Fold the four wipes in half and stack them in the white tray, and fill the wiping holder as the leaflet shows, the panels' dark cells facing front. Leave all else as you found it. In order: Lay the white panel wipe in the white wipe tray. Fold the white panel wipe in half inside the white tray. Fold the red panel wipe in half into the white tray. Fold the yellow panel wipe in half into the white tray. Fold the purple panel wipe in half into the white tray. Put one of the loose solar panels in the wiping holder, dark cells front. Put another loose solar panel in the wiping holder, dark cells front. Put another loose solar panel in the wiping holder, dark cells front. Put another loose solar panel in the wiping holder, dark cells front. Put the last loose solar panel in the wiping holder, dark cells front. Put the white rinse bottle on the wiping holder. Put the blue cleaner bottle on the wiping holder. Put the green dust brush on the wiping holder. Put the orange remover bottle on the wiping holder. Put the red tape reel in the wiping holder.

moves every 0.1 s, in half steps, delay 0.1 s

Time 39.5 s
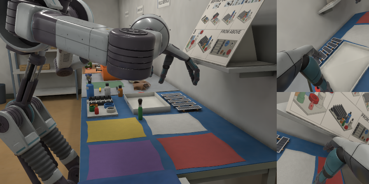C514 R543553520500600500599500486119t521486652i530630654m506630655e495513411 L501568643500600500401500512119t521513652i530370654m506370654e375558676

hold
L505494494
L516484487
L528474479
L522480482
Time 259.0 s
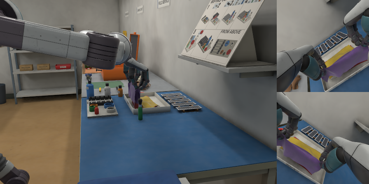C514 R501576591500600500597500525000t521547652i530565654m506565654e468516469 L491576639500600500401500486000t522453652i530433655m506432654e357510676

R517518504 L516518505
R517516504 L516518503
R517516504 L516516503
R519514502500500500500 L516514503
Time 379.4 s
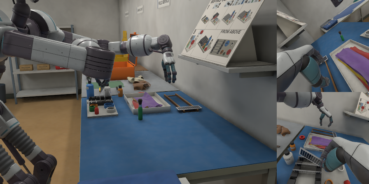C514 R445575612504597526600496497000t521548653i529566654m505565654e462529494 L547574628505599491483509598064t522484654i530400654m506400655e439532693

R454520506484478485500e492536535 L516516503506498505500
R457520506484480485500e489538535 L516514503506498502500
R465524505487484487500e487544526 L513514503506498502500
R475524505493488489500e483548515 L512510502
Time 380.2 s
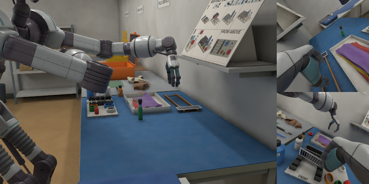C514 R436585613514598515597484516000t521548653i529566654m505565654e457546500 L552579629502600497482503598064t522484654i530400654m506400655e444532688

R504522501e483536492 L504506501
R504514501e485530493
R500508500e490520497
L500500500
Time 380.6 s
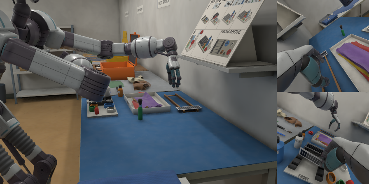C514 R436588613514598515598484515000t521548653i529566654m505565654e454552499 L553580629501600498482502598064t522484654i530400654m506400655e444533687

hold
hold
Re494510498
R500500500500498497500e491518495
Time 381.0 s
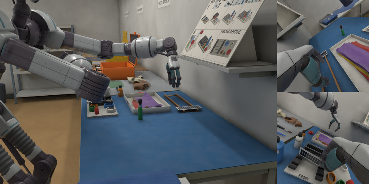C514 R436588613514598515597484516000t521548653i529566654m505565654e453553499 L553580629502600498482502598064t522484654i530400654m506400655e444533687

R500502500500494497500e489522491
R500502500501492498500e487522487
R500502500501494498500e489522486
R498502499501494498500e489518488
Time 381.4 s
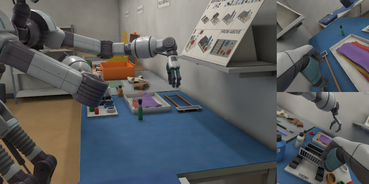C514 R436589613514598516597483519000t521548653i529566654m505565654e452557497 L553580629502600498482502598064t522484654i530400654m506400655e444533687

R498502499501492498500e493510487
R498500499501492498500e497502487
R500500500e495508491
R500502500500496500500t499516495e489516494
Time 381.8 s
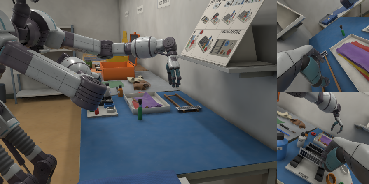C514 R436589613515597517595481524000t521548653i529566654m505565654e450559494 L553580629502600498482502598064t522484654i530400654m506400655e444533687

R500504500e491514495
R500504500
R500504500
R500506500
